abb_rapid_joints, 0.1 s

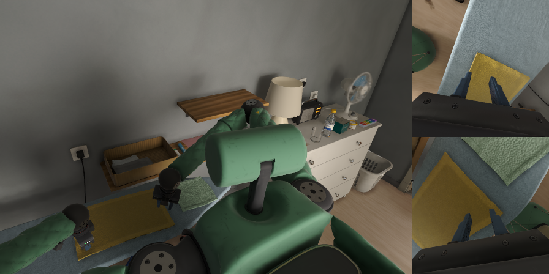R joints 98 24 -110 130 -112 76 145, 549 46 75, 28 3 -96, -54 -82 -18, 41. L joints 101 84 -117 140 64 -70 -15, 527 390 66, 27 0 -96, 93 24 27, 41. Torso joints 725. Base. Camera -256 344 975, 72 -45 -53, -50 -86 4
T_ROB_R: MoveAbsJ [97.8,24.0,-110.0,130.1,-112.3,76.0,144.9], vmax, fine, tool0;
T_ROB_R: g_MoveTo 40.7;
T_ROB_L: MoveAbsJ [101.2,83.5,-117.2,139.8,63.6,-70.5,-15.1], vmax, fine, tool0;
T_ROB_L: g_MoveTo 40.6;
Set_torso [724.9];
Set_base [0.0,0.0,0.0];

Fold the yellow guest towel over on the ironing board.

T_ROB_R: MoveAbsJ [99.0,23.6,-109.2,126.5,-107.6,74.7,137.2], vmax, fine, tool0;
T_ROB_L: MoveAbsJ [101.6,80.8,-116.4,139.5,66.7,-72.7,-6.3], vmax, fine, tool0;
Set_torso [722.4];
Set_base [0.0,0.2,0.0];
